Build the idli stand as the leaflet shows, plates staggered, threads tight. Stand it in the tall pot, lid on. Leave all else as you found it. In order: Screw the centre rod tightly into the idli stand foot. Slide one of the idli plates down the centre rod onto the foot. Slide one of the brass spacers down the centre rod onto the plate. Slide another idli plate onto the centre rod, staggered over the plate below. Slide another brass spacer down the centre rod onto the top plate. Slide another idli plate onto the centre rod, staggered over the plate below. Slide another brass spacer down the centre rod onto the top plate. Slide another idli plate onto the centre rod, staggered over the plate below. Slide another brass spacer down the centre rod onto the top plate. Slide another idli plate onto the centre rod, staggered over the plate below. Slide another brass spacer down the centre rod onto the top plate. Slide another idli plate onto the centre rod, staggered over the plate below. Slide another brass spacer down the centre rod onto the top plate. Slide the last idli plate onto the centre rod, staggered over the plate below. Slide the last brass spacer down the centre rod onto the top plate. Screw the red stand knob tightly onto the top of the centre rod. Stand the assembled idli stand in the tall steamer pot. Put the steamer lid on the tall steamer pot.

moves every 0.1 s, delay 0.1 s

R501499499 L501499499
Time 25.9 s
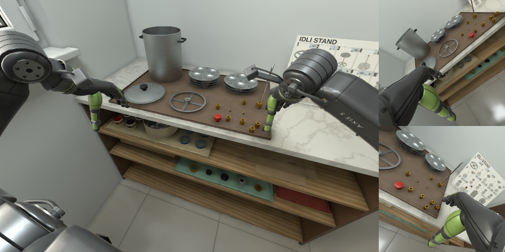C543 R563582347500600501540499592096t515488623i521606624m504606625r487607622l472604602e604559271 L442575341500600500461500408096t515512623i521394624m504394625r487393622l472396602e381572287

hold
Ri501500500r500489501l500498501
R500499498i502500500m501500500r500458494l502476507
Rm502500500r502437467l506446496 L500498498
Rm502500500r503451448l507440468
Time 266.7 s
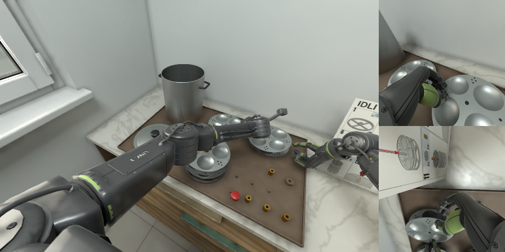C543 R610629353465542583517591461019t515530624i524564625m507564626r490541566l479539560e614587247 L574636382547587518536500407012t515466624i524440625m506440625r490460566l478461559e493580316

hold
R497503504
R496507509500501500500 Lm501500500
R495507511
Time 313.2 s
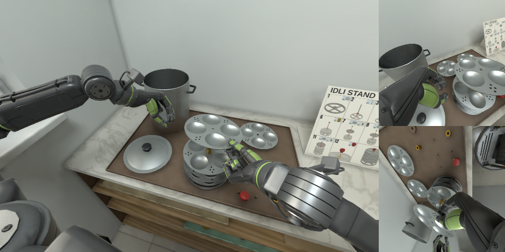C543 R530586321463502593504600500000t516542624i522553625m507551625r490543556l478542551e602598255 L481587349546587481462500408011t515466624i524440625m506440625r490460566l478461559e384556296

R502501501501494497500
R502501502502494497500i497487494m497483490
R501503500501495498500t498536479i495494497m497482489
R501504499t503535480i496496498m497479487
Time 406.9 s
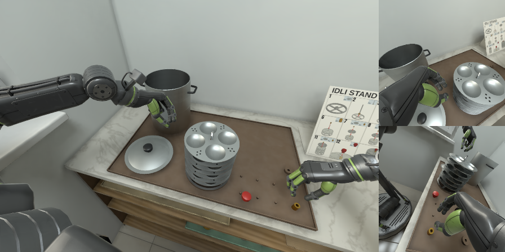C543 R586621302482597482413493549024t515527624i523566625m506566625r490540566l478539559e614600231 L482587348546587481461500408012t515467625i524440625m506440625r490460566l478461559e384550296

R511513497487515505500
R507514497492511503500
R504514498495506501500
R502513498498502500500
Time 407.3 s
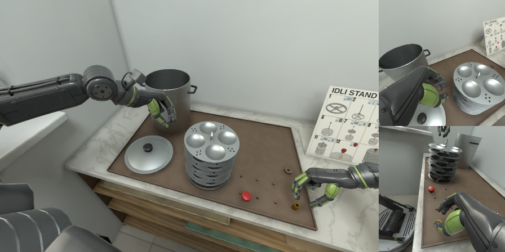C543 R590627301467589469429498570024t515527624i523566625m506566625r490540566l478539559e614600229 L482587348546587481461500408012t515467625i524440625m506440625r490460566l478461559e384550296

R500509499
hold
hold
R500499499
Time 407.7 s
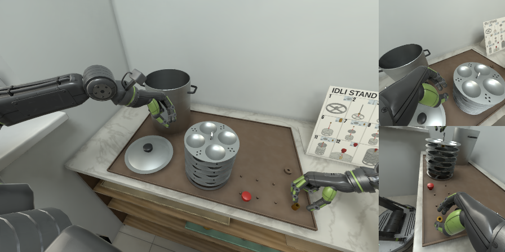C543 R591631301466588467430500571024t515527624i523566625m506566625r490540566l478539559e614601229 L482587349546587481461500408012t515467625i524440625m506440625r490460566l478461559e384550296

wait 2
R500508500
R500515502t500506500i500495500m500495500
R500516501
R500513500t500506500i500495500m500495500
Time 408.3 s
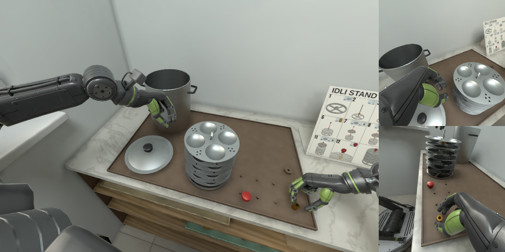C543 R591635302467588467430500571022t515528625i523565625m506565625r490540566l478539559e613602229 L482587349546587481461500408012t515467625i524440625m506440625r490460566l478461559e384550296

R500507499t500505500i500495500m500495500
Rt500505500i501500500m500495500
Rt500500499m500497500
Rt500505498i499496498m500498498
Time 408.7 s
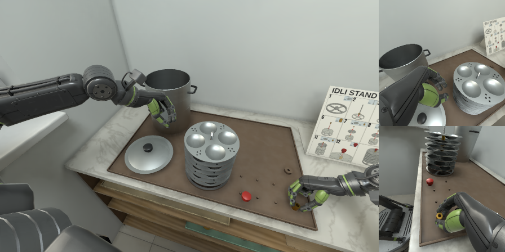C543 R591639302467588467430500571012t515533625i524561626m506559626r490540566l478539559e612603229 L482587348546587481461500408012t515467625i524440625m506440625r490460566l478461559e384550296

Rt501509497i499493498m500496497r500500497l501500498
hold
Ri499495499r500500497l501500497
Rr500500497
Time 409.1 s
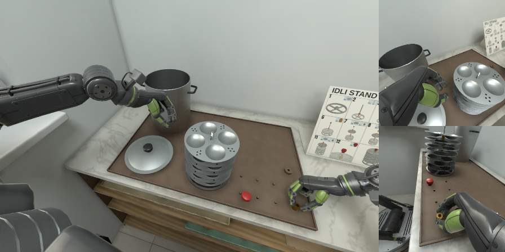C543 R591639302467588467430500571011t515534624i524560625m506560625r490540564l479539558e612603229 L482587348546587481461500408012t515467625i524440625m506440625r490460566l478461559e384550296

R500498499r500500497l500500498
R500491499i499494498r500500497l500500498e499501502
R500483499501498500500t501509497m500495498r500500497l500501498
R496479500506492497500l500501498
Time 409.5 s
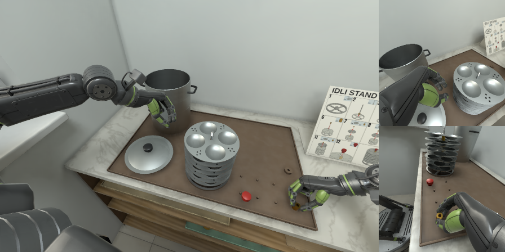C543 R591637302467588467430500571011t515534624i524561626m506560625r490540560l479540555e612603229 L482587348546587481461500408012t515467625i524440625m506440625r490460566l478461559e384550296

R492480502512485494500r500501498l500501498
R487482503518477492500t501510497r500501498l500501498
R484484504521471490500
R484484504523469489500t502510497r499501499l500501499
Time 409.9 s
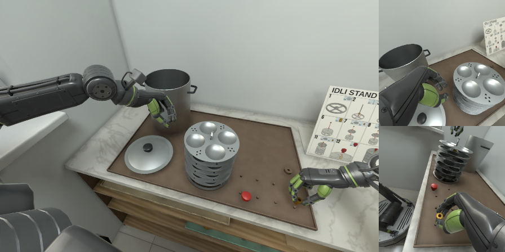C543 R588629303480595477416495554011t515534624i524560625m507559625r490541558l478541552e613601232 L482587349546587481461500408012t515467625i524440625m506440625r490460566l478461559e384550296

R484485503523469489500t502511497m499495498
R484486503522469489500i499494498r499501499
R485486503522469489500r500502499
R486486503522469490500m500494498
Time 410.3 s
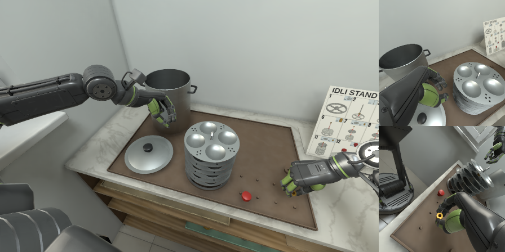C543 R582623306502600508400502507010t515535624i524560625m506559625r490542556l478542551e613599235 L482587348546587481461500408012t515467625i524440625m506440625r490460566l478461559e384550296

R485486503521468489500
R486486503520467489500
R487487503519467489500
R487487504519467488500e503489509
